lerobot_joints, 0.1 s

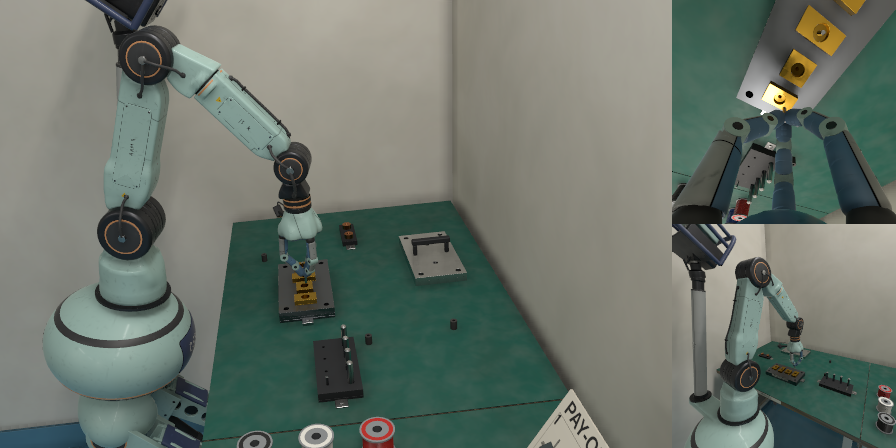R joints 6 1 128 1 41 -9, 325 -38 104, 0 0 -100, 100 3 0, 0, tips 0 -7 146, 8 5 146, -6 3 146. Torso joints 188. Base. Camera 369 -1341 817, 2 91 -42, 100 -6 -7
{"j1.pos": 6.4, "j2.pos": 0.7, "j3.pos": 127.9, "j4.pos": 1.4, "j5.pos": 40.7, "j6.pos": -8.9, "grip.pos": 0, "thumb_x.pos": 0.0, "thumb_y.pos": -7.1, "thumb_z.pos": 146.3, "index_x.pos": 8.1, "index_y.pos": 4.7, "index_z.pos": 146.1, "middle_x.pos": -6.0, "middle_y.pos": 3.2, "middle_z.pos": 146.1, "t1.pos": 187.9, "forward.pos": 0.0, "left.pos": 0.0, "turn_left.pos": 0.0}

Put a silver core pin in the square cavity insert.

{"j1.pos": 0.9, "j2.pos": 0.3, "j3.pos": 128.9, "j4.pos": 0.8, "j5.pos": 40.2, "j6.pos": -3.0, "grip.pos": 0, "thumb_x.pos": 0.0, "thumb_y.pos": 2.8, "thumb_z.pos": 141.2, "index_x.pos": -5.2, "index_y.pos": -3.0, "index_z.pos": 137.8, "middle_x.pos": 7.0, "middle_y.pos": -2.8, "middle_z.pos": 138.1, "t1.pos": 187.8, "forward.pos": -0.2, "left.pos": -0.1, "turn_left.pos": 0.0}
